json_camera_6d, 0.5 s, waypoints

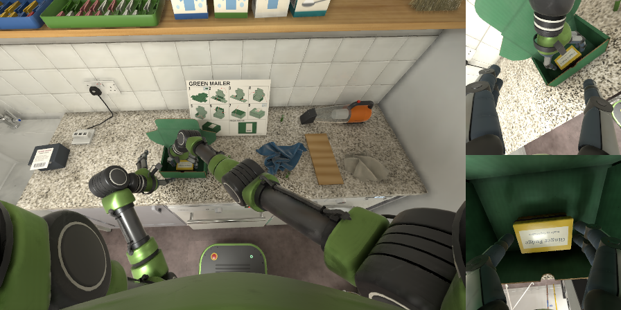R -242 48 957, 2 50 87, 100 -1 -1, 96, tips 0 -57 145, 12 56 147, -12 56 147. L -297 51 759, -1 -33 94, 67 70 25, 126, tips 0 76 146, 12 -74 147, -12 -74 147. Base. Head 0 60. Camera 895, 0 -50 -87
{"right": {"position": [-0.242, 0.048, 0.957], "rotation": [0.000, -0.865, 0.501, 1.000, -0.008, -0.014], "gripper": 0.096, "thumb": [0.000, -0.057, 0.145], "index": [0.012, 0.056, 0.147], "middle": [-0.012, 0.056, 0.147]}, "left": {"position": [-0.297, 0.051, 0.759], "rotation": [0.744, -0.632, -0.215, 0.668, 0.702, 0.248], "gripper": 0.126, "thumb": [0.000, 0.076, 0.146], "index": [0.012, -0.074, 0.147], "middle": [-0.012, -0.074, 0.147]}, "base": [0.000, 0.000, 0.000], "head": [-0.001, 1.046]}

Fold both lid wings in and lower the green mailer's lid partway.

{"right": {"position": [-0.241, -0.007, 0.861], "rotation": [-0.001, -0.866, 0.500, 1.000, -0.007, -0.012], "gripper": 0.095, "thumb": [0.000, -0.056, 0.145], "index": [0.012, 0.056, 0.146], "middle": [-0.012, 0.056, 0.147]}, "left": {"position": [-0.297, 0.051, 0.759], "rotation": [0.744, -0.632, -0.215, 0.668, 0.702, 0.248], "gripper": 0.126, "thumb": [0.000, 0.076, 0.146], "index": [0.012, -0.073, 0.147], "middle": [-0.012, -0.073, 0.146]}, "base": [0.000, 0.000, 0.000], "head": [-0.002, 1.046]}
